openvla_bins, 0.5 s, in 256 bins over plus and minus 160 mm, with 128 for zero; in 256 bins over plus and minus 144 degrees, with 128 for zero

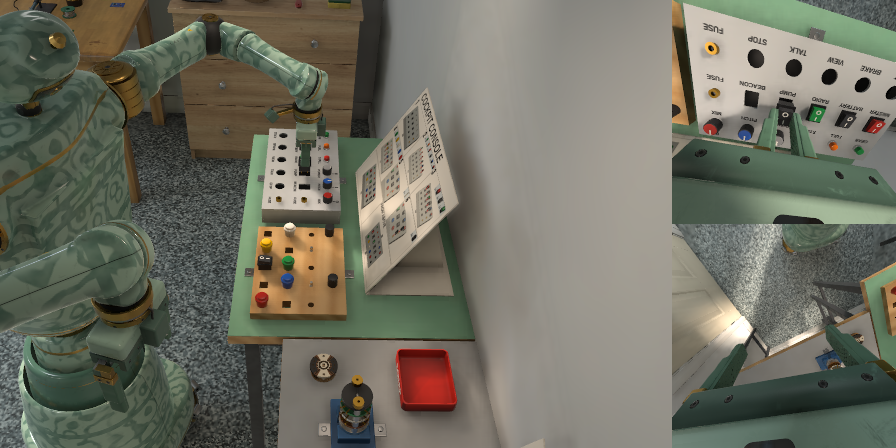R -262 191 820, -6 73 68, 26 -64 72, 110. L -75 -162 1496, -7 73 68, -2 -69 73, 18. Base. Camera 969, 5 -73 -68

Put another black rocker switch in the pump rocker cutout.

128 128 128 128 128 128 255 127 145 144 128 128 128 0 128 128 128
